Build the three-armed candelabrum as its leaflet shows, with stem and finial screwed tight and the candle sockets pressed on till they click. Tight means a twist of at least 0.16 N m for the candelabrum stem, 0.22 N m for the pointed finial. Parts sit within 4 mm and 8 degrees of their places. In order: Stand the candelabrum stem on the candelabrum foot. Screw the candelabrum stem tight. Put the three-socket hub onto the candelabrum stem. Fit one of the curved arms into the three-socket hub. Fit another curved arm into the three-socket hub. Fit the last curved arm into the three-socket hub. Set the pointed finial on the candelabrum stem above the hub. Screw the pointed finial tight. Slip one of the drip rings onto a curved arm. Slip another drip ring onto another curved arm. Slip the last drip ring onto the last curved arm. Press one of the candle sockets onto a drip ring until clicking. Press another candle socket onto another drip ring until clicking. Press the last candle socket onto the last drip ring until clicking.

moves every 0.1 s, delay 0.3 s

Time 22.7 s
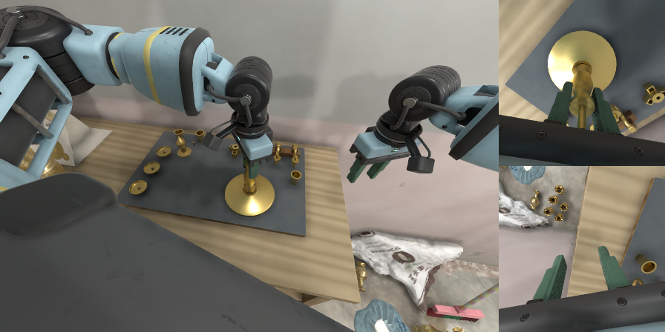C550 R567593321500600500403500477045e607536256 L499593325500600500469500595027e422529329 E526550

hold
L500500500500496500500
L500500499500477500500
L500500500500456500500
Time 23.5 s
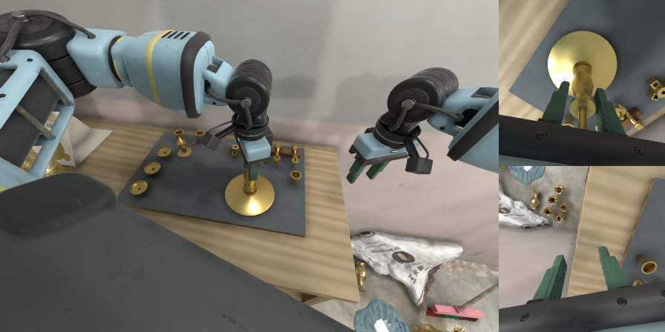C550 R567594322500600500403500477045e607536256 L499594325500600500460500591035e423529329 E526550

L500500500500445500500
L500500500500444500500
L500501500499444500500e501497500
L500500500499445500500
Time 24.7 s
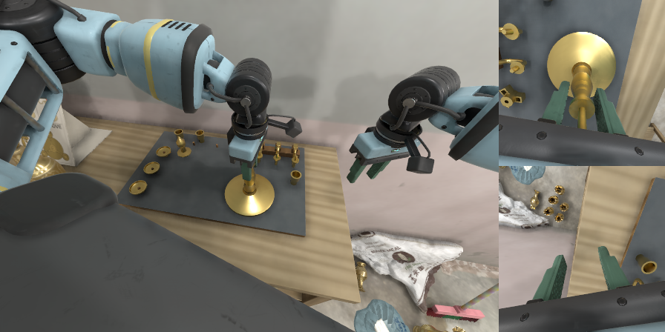C550 R567593321500600500403500477045e607536256 L499594325500600500478500402035e424521328 E526550

L500500500500445500500
L500500500500449500500e503490497
L500500500500468500500
hold
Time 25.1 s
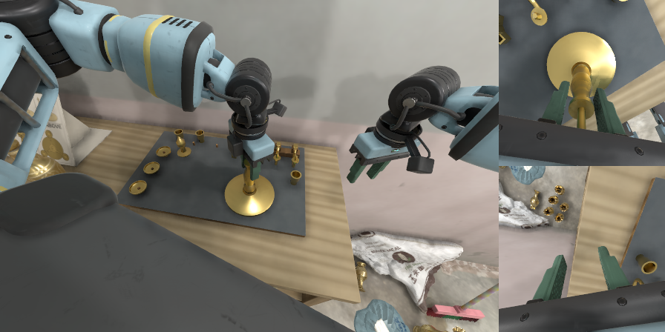C550 R567593321500600500403500477045e607536256 L499594325500600500558500418035e424519327 E526550

hold
L500500500500500500480
hold
hold
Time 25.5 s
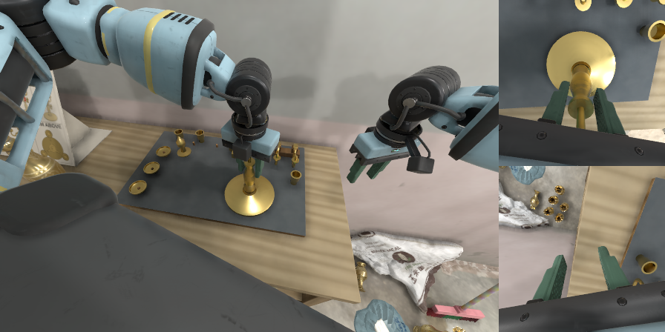C550 R566593321500600500403500477045e607536256 L499594325500600500590500456035e425516326 E526550

hold
L500500499500504500500
L500500499500523500500
L500500499500544500500
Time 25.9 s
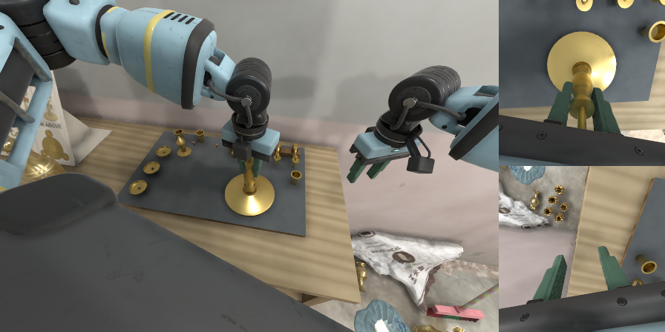C550 R567593321500600500403500477045e607536256 L499594325500600500590500456027e425516326 E526550

L500500499500555500500
L500500500500556500500e498507502
L500500500500555500500
L500500500500555500500e500504501
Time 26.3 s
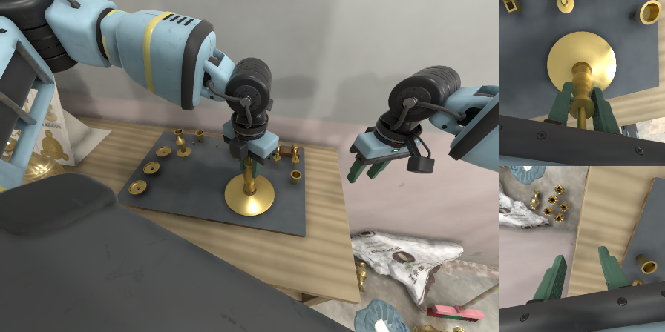C550 R566593321500600500403500477045e607535255 L498594325500600500570500429027e424518327 E526550

L500500500500556500500
L500500500500555500500
L500500500500555500500e499507502
L500500500500555500500
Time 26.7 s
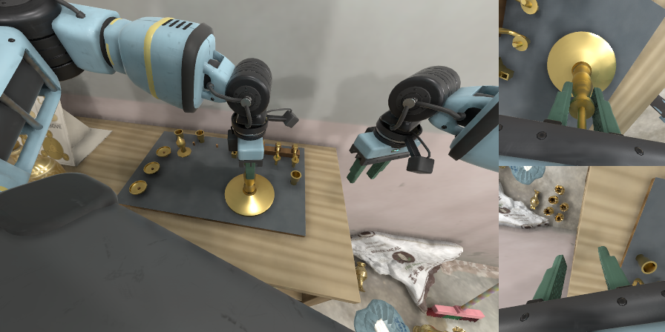C550 R567593321500600500403500477045e607536256 L498594325500600500483500401027e424521328 E526550

L501500500500555500500e499504502
L501500500500556499500
L501500500500556499500e499504501
L501500500500556499500
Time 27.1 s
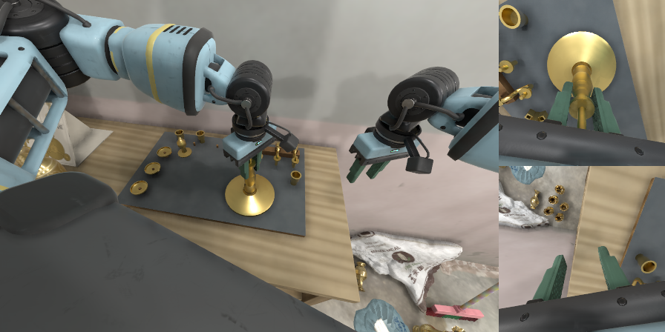C550 R567594322500600500403500477045e607536256 L499595326500600500416500445027e423525329 E526550

L501500500500556499500
L501500500500555499500e499502501
L501500500500556499500
L501500500500556499500
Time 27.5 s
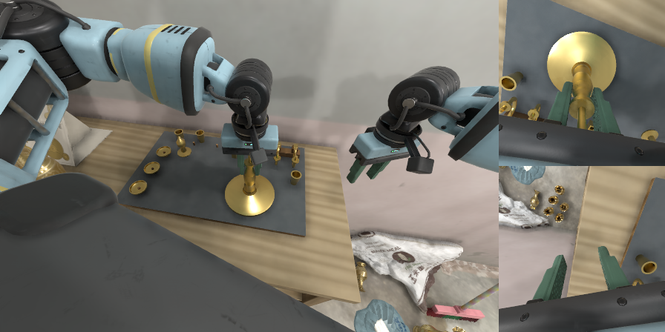C550 R567593321500600500403500477045e607536256 L498594325500600500401500516027e423526329 E526550

L501500500500556499500e500503500
L502500500500552499500
L502500500499533500500
hold
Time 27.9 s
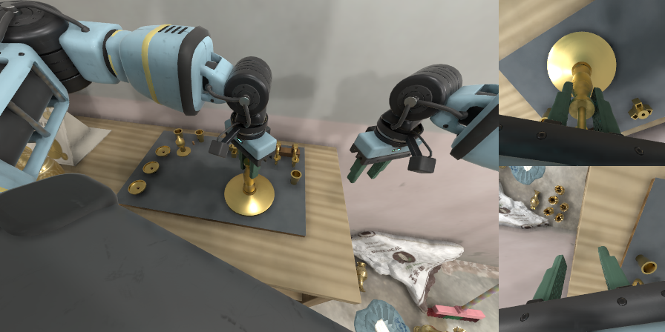C550 R566592321500600500403500477045e607535255 L498593325500600500445499584027e422527329 E526550

hold
hold
L500500500500500500500
hold
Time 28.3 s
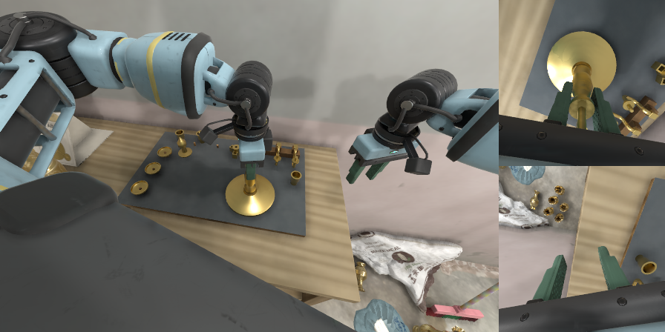C550 R567594322500600500403500477045e607536256 L499595326500600500492500600027e423530330 E526550

hold
L501500500
L501500500500500500510
L501500500500500500508
L500500500500498500500
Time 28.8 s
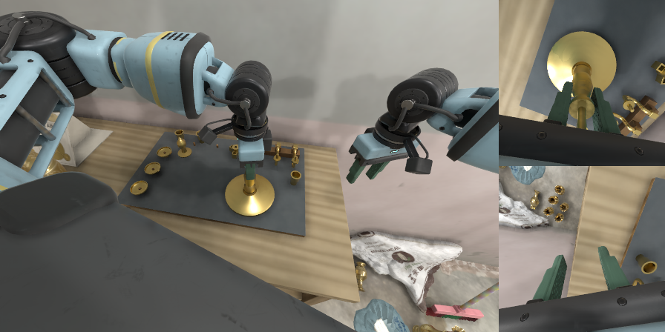C550 R567594322500600500403500477045e607536256 L498595326500600500492500600027e422530329 E526550

L500500500499481500500
L500500500499459500500
L500500500500447500500e502495499
L500500500500445500500
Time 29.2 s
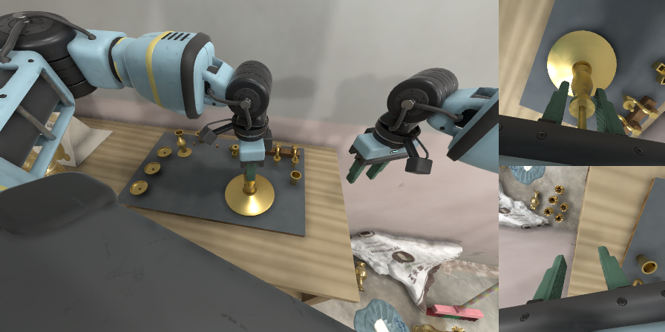C550 R567594322500600500403500477045e607536256 L498595326500600500488500599035e422530329 E526550

L500500500500445500500
L499502499499444500500e501495499
L500500500500444500500
L500499500500445500500
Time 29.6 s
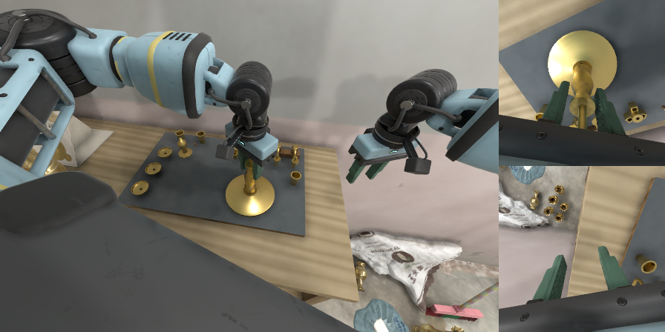C550 R567595322500600500403500477045e607536256 L499596326500600500422500563035e423529330 E526550

L500500500500445501500
L500500500500445500500e502494500
L500500500500444500500
L499499500500445500500
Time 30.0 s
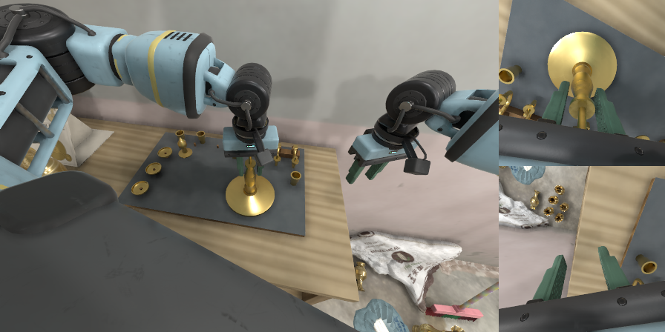C550 R567595322500600500403500477045e607536256 L499596326500600500403500475035e423528329 E526550

L500498500500445500500e501495499
L500501500500444500500
L500501500500445500500e502493498
L500501500500445500500
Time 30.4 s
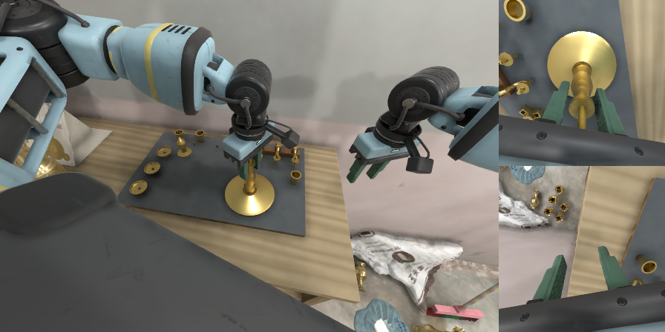C550 R567594322500600500403500477045e607536256 L498594326500600500445500417035e423525329 E526550

L500499500500445500500
L500499500500444500500e502492498
L500500500500445500500
L500500500500445500500
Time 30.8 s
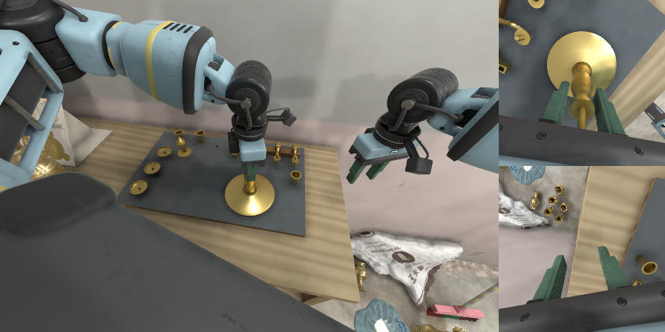C550 R567594322500600500403500477045e607536256 L498595325500600500525500403035e424522328 E526550

L500500500500445500500e503493498
L500500500500446500500
L500500499500464500500
L500500500500486500500
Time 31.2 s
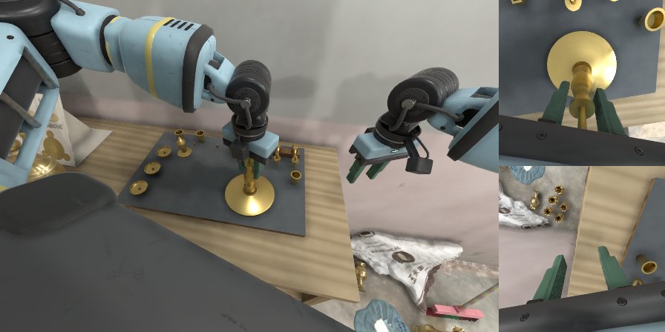C550 R567594322500600500403500477045e607536256 L498595326500600500588500453035e424520327 E526550

L500500500500497500500
L500500500500500500480
hold
hold
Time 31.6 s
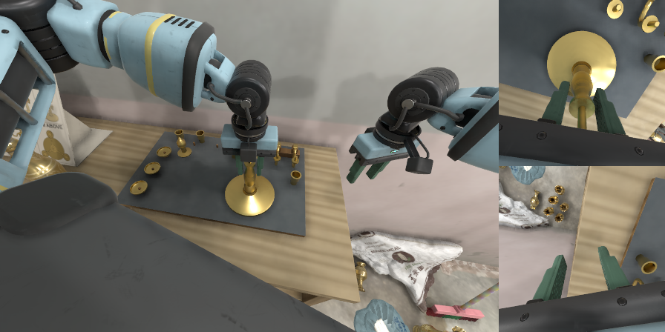C550 R567594322500600500403500477045e607536256 L498594325500600500600500494035e425518327 E526550

hold
L500500500500501500500
L500500500500518500500
L500500500500539500500
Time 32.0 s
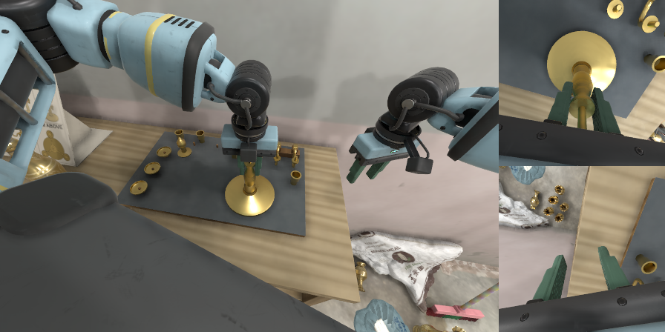C550 R567594322500600500403500477045e607536256 L498595325500600500600500494026e425518327 E526550

L500500500500551500500e499504501
L500500500500553500500
L500500500500554500500
L500500500500553500500e498507502
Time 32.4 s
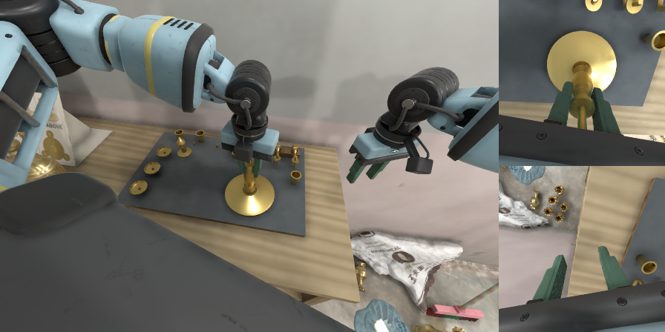C550 R567594322500600500403500477045e607536256 L498595325500600500590500457026e424519327 E526550

L500500500500554500500
L500500500500554500500e500504501
L500500500500553500500
L500500500500553500500
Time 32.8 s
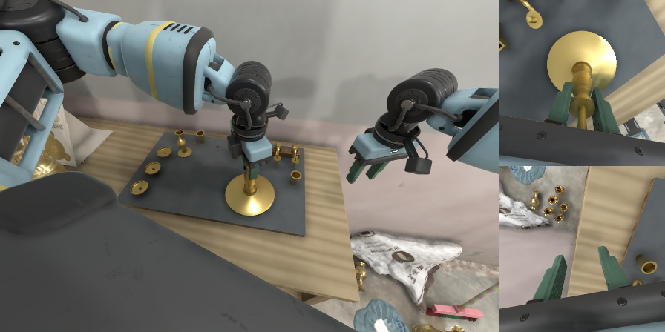C550 R567595322500600500403500477045e607536256 L499596326500600500521500402026e424523328 E526550

L500500500500553500500e499504502
L500500500500554500500
L500500499500554499500e499502501
L500500499500553499500
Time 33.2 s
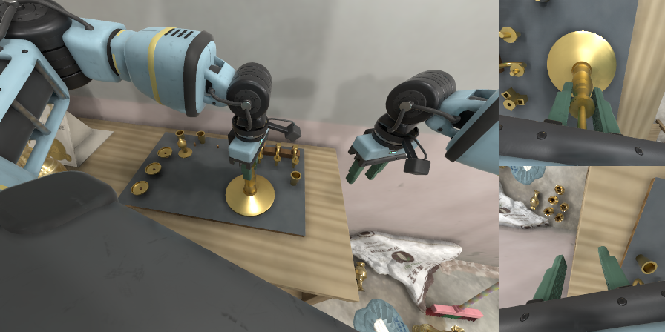C550 R567595322500600500403500477045e607536256 L499596326500600500454500411026e423525329 E526550

L500500499500553500500
L500500499500554499500
L500500499500554499500e500502500
L500500499500553499500
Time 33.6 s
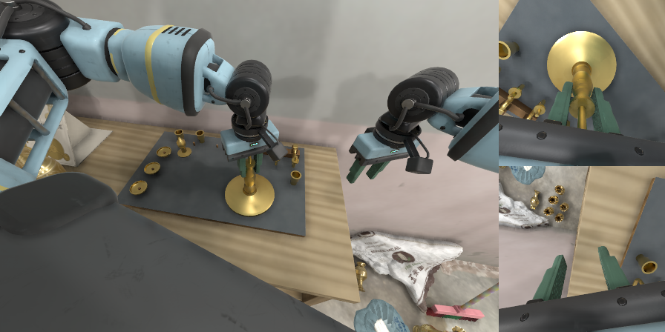C550 R567594322500600500403500477045e607536256 L498595325500600500404500472026e423525329 E526550

R500500500 L500500499500553499500
L500500499500554499500
L500500499500554499500e499502500
L500500499500552499500
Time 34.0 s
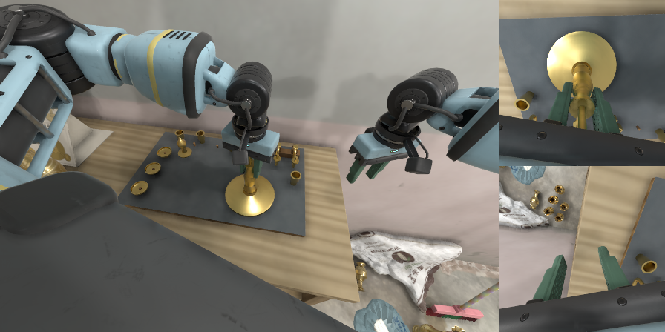C550 R567594322500600500403500477045e607536256 L498595326499600500413499550026e423528329 E526550

L500500499500542499500
L500500499499528500510
L500500500499514500508
L500500500500503499500
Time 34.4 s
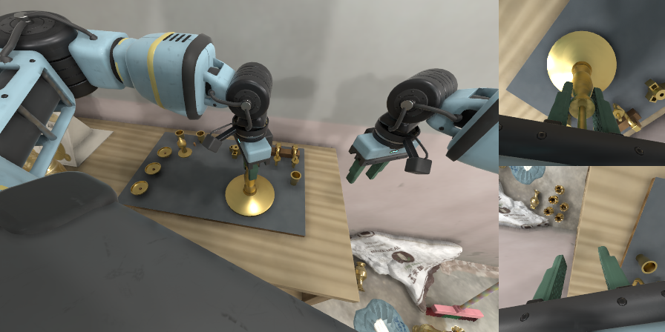C550 R567595322500600500403500477045e607536256 L499596326500600501479499598026e423530330 E526550

L500500500500483499500
L500500500500462500500e501495499
L500501500500451500500
L500500500500449500500
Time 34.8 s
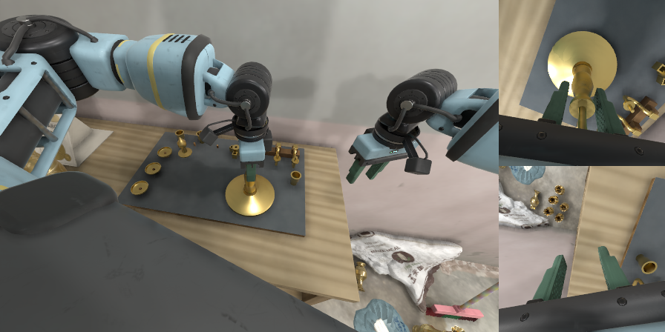C550 R567595322500600500403500477045e607536256 L499595326500600500482500598034e422531330 E526550

L499501500499449500500e500498500
L500499501500449500500
L500500500500448501500
L501497500500449500500e500494499
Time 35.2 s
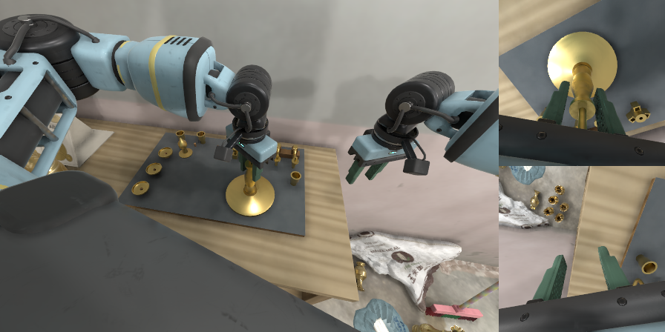C550 R567595322500600500403500477045e607536256 L499596326500600500426500567034e423530330 E526550

L500501499500449500500
L500501500500449500500e501494499
L500500500500449500500
L500499500500449500500
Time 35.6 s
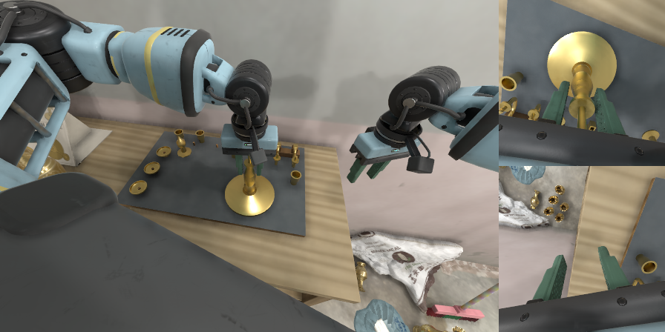C550 R567594322500600500403500477045e607536256 L498595325500600500401500486034e423527329 E526550

L500501500499449500500e501496500
L500500500500449500500
L500500500500448500500
L500500500500448500500e501493498
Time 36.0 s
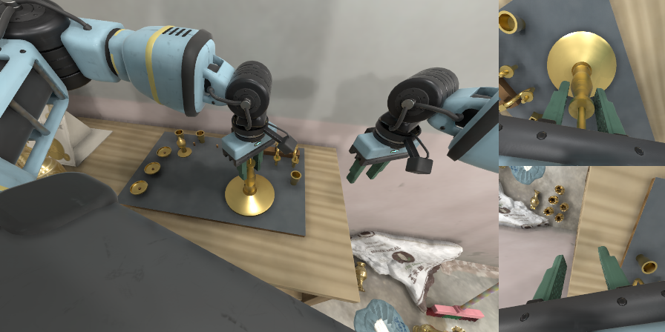C550 R567594322500600500403500477045e607536256 L498595325500600500431500428034e423525329 E526550

L500500500500449500500
L500499500500449500500
L500500500500449500500
L499501500500448500500e502493498
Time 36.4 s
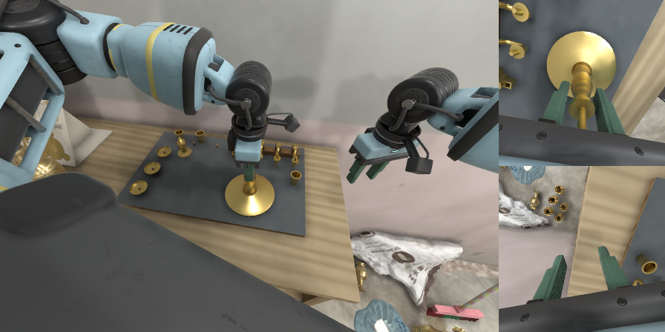C550 R567594321500600500403500477045e607536256 L498595325500600500511500401034e424522328 E526550

L500500500500449500500
L500499500500449500500
L500500500500449500500
L500500500499450501500e503494499
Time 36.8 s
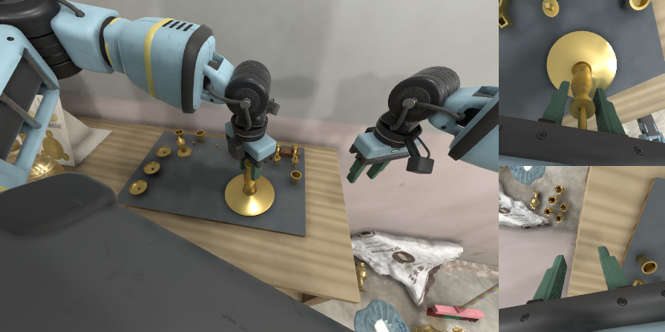C550 R567593321500600500403500477045e607536256 L498594325500600500577500436034e424519327 E526550

L500500500499466500500
L501500500500487500500
hold
L500499500500500500480
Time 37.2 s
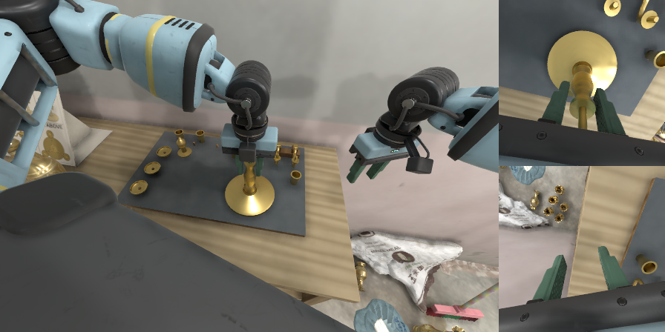C550 R567594322500600500403500477045e607536256 L499595326500600500600500498034e425519327 E526550

hold
hold
hold
hold
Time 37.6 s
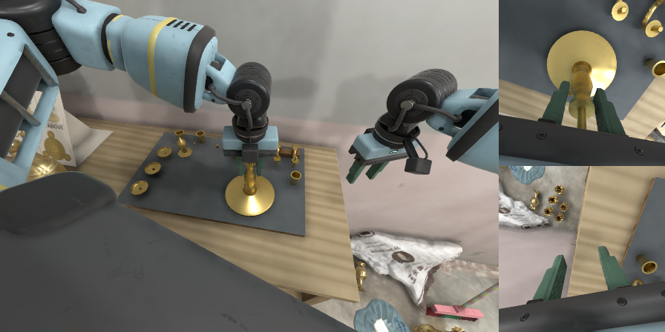C550 R567595322500600500403500477045e607536256 L499595326500600500600500500034e425519327 E526550

hold
hold
hold
L500500500500522500500
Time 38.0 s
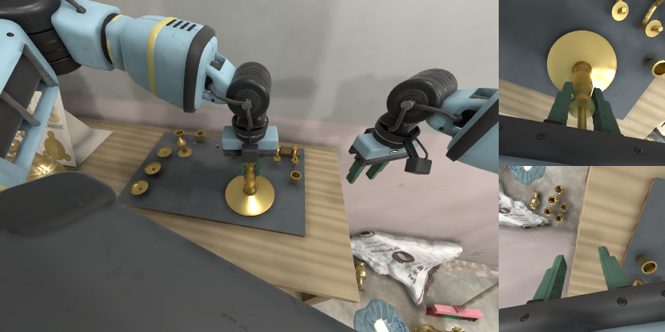C550 R567595322500600500403500477045e607536256 L499595326500600500600500500027e425519327 E526550

L500500500500545500500e500504501
L500500500500553500500
L500500500500554500500
L500500500500554499500e499505501
L500500500500554499500
